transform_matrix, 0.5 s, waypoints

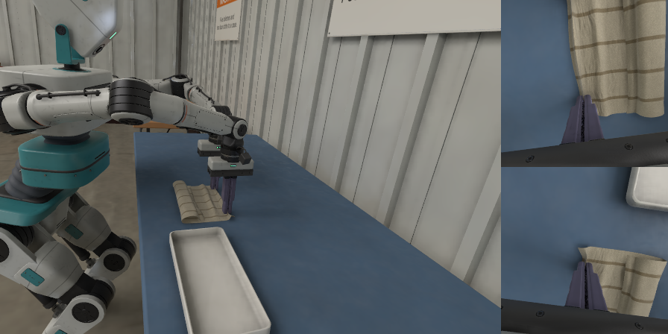R 569 -136 18, 1 0 -100, -96 -29 -1, 2. L 520 37 18, 0 0 -100, -96 -29 0, 2. Base. Camera 547 -992 465, 9 94 -33, 99 -5 11
right matrix: 0.292 -0.956 0.006 0.569 -0.956 -0.292 0.002 -0.136 0.000 -0.007 -1.000 0.018; gripper: 0.002
left matrix: 0.293 -0.956 -0.001 0.520 -0.956 -0.293 0.001 0.037 -0.001 0.000 -1.000 0.018; gripper: 0.002
base: 0.000 0.000 0.000

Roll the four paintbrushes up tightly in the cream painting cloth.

right matrix: 0.291 -0.957 0.003 0.520 -0.957 -0.291 0.001 -0.151 0.000 -0.003 -1.000 0.079; gripper: 0.000
left matrix: 0.292 -0.956 -0.004 0.469 -0.956 -0.292 0.001 0.023 -0.002 0.004 -1.000 0.078; gripper: 0.000
